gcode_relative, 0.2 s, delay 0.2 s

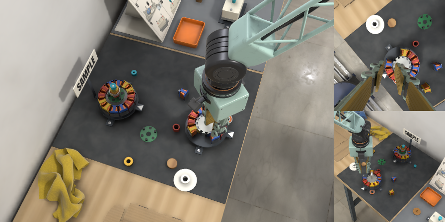R 802 193 141, 1 0 -100, 71 -71 1, 30. Camera 731 649 1131, 19 -41 -89, -94 -33 -5

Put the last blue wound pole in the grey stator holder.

G91 G1 X22.2 Y-20.4 Z0.7 A0.0 B-0.3 C4.7 S29.5
